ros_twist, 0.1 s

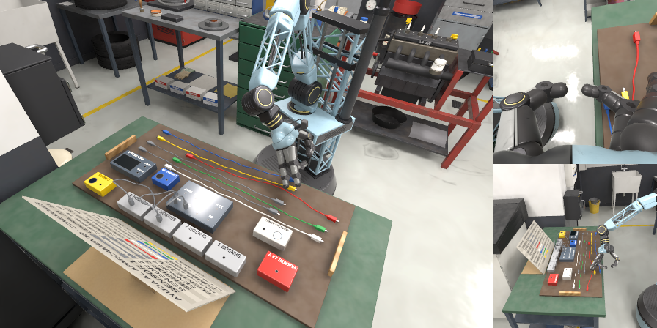R 482 450 76, -44 58 -69, 88 43 -20, 23, tips 0 -25 158, 30 124 157, 0 22 161, -30 121 160. Base. Camera 1082 889 704, -44 -58 -68, -83 56 5

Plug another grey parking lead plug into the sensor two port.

twist: {linear: {x: 0.000, y: 0.000, z: 0.000}, angular: {x: 0.00, y: 0.00, z: 0.00}}
gripper: {position: 0.023}
thumb: {thumb_x: 0.000, thumb_y: 0.000, thumb_z: 0.000}
index: {index_x: 0.000, index_y: 0.000, index_z: 0.000}
middle: {middle_x: 0.000, middle_y: 0.000, middle_z: 0.000}
ring: {ring_x: 0.000, ring_y: 0.000, ring_z: 0.000}
cmd_vel: {linear: {x: 0.000, y: 0.000}, angular: {z: 0.00}}
